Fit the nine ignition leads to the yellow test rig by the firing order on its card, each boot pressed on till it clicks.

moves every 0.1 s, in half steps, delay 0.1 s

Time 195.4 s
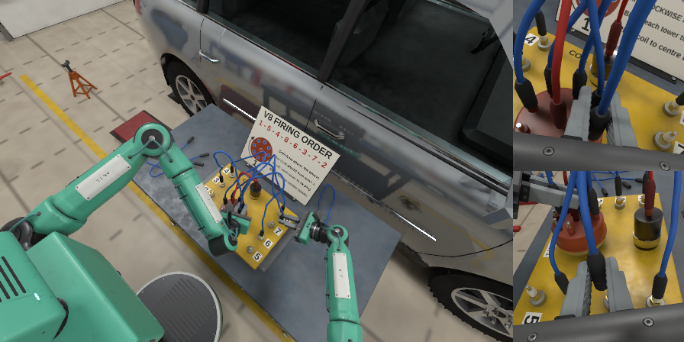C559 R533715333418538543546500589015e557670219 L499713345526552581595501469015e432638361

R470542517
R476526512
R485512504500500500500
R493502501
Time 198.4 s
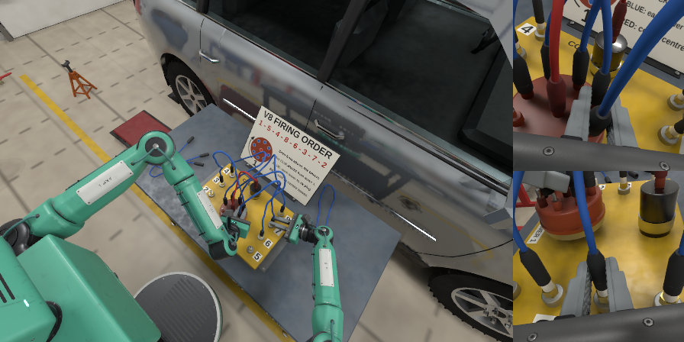C559 R528732337415534541543499590015e553683229 L499720344527550582595499469015e434644360

R497512500 L501524514
R497502500 L501508514
R497498500 L501500514
R497496500 L500496513
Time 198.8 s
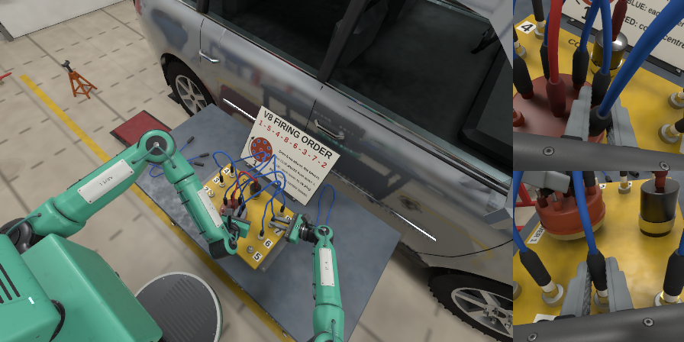C559 R528732337415534540543500590015e554682229 L499720344527552581595500469015e434644360

R499494498 L500494510
hold
hold
hold
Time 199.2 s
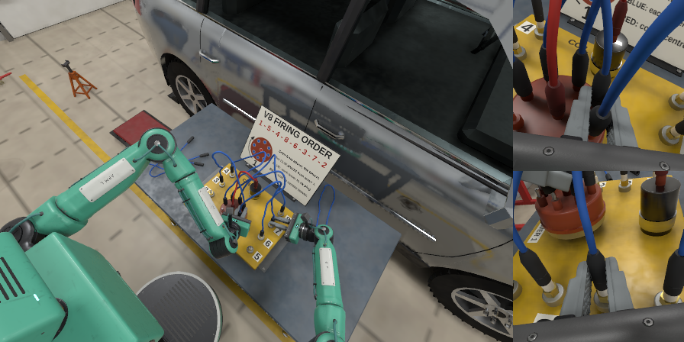C559 R528732337415535540543500590015e554682228 L499720345527553581595500469015e433643361

R499494498500500500510
R499494498500500500507
hold
hold
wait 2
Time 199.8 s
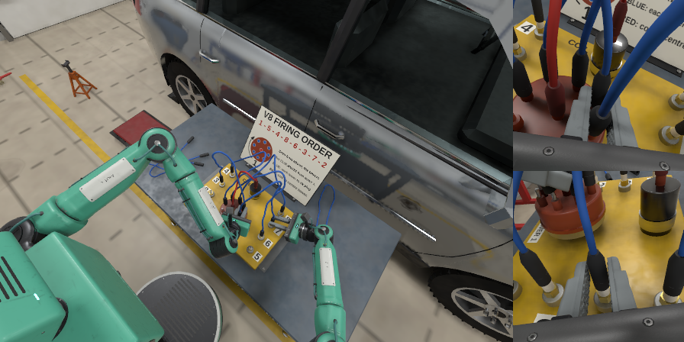C559 R528731337416535540543500590022e554681228 L499720345527553581595500469015e433643361

R499500498
R509496495
R524488488e502492499
R533478483501500502500e502490493
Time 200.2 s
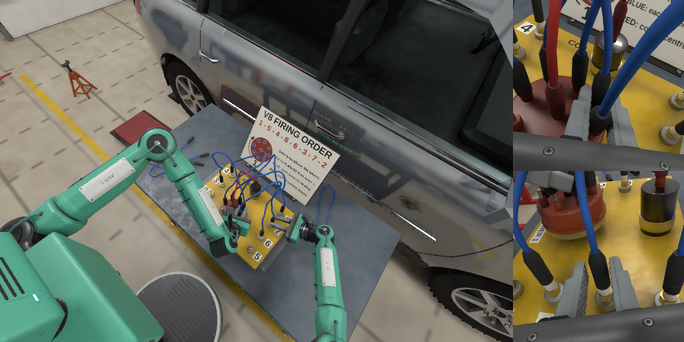C559 R528731336415535540543500590022e554681228 L499720345527553581595500469015e433643361

R536470481504500505500e503490495
R532454482506500511500
R527440486508500516500
R518442490507500518500
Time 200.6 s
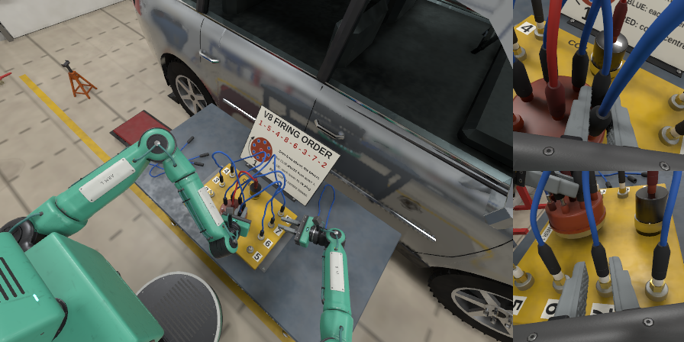C559 R537725332414531541543500590022e555678225 L499720345527552581595500469015e433643361

R512456493507500515500
R505474496
hold
hold
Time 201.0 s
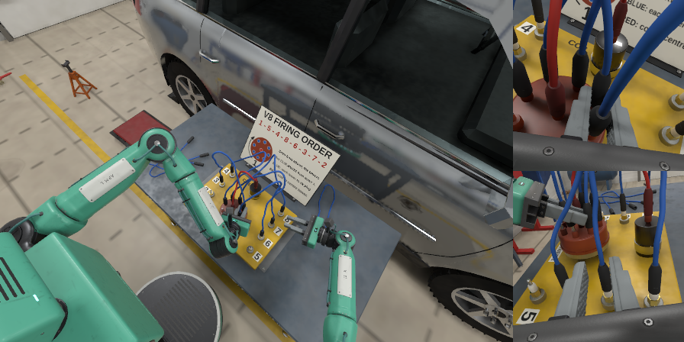C559 R540715331412520542543500590022e555678223 L499720345527552581595500469015e433643361

R497500500
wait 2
R498500501
R497500503
hold
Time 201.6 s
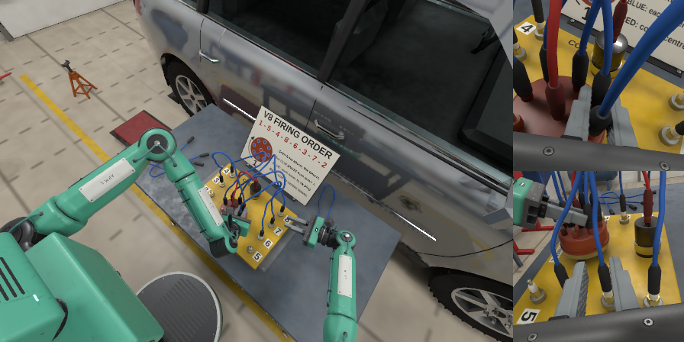C559 R540715331412520542543500590022e555678223 L499720345527552581595500469015e433643361

hold
hold
R512492493 L497492500
R527482483500504500500 L494486492
R534460469498508501500 L488470482
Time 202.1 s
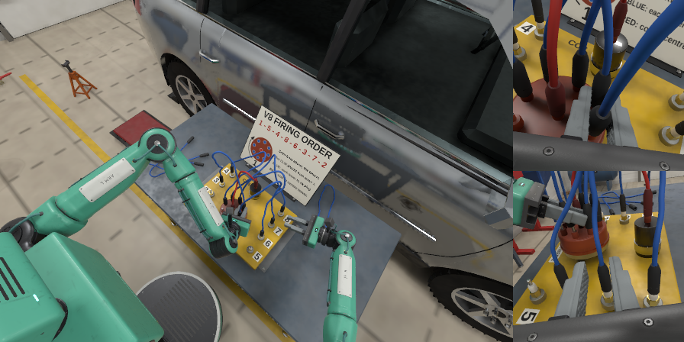C559 R541715330412520542543500590022e555678223 L499720345527552581595500469015e433643361

R524438454498512501510 L483454470
R493426444498514501500e506462417 L474458456502506499500e501472492
R460432442497516500500e502462402 L471472449498516501500e498474494
R434444448497514500500e496470404 L472484450497530503500
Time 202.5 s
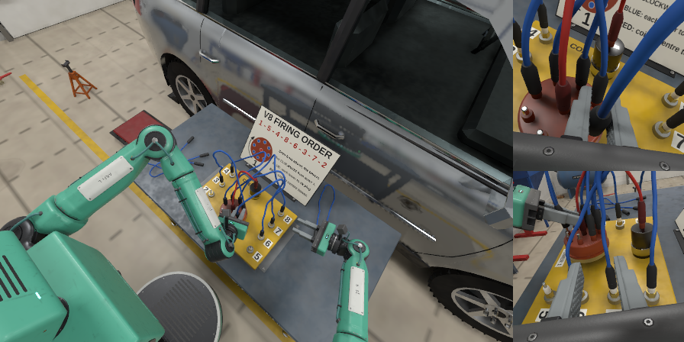C559 R546705322415520549550501586032e557673210 L497714339528552581594499467015e433639360

R419458455498512501500e491478414 L477492454494540502500
R410468463500510500500 L481498458493546504500
R405472467502508499500 L482500460494548505500
R402478469502508499500 L483500460495548504500
